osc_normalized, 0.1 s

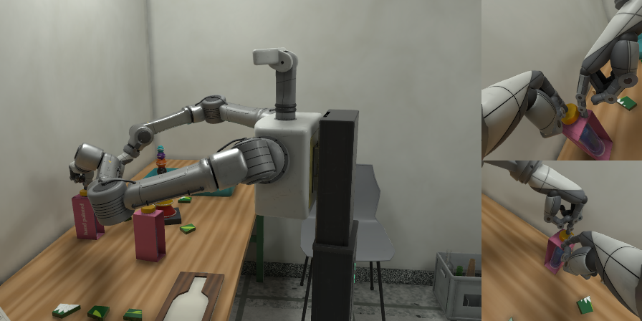R 708 -50 949, -15 25 -96, 92 40 -4, 0, tips 27 85 102, 31 119 131, 5 44 70, -11 40 64. L 797 10 977, 22 -26 -94, -78 53 -33, 0, tips 23 -48 86, 19 -50 134, 7 -47 80, -11 -43 72. Base. Camera -230 1355 1494, 29 -92 -26, -95 -30 -1

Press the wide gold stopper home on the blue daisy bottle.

[0.000, 0.000, 0.000, 0.000, 0.000, 0.000, 1.00, 0.000, 0.000, 0.000, 0.000, 0.000, 0.000, 0.000, 0.000, 0.000, 0.000, 0.000, 0.000, 0.004, -0.001, -0.011, 0.000, 0.000, 0.000, 1.00, 0.000, 0.000, 0.000, 0.000, 0.000, 0.000, 0.000, 0.000, 0.000, 0.000, 0.000, 0.000, 0.000, 0.000, 0.000]
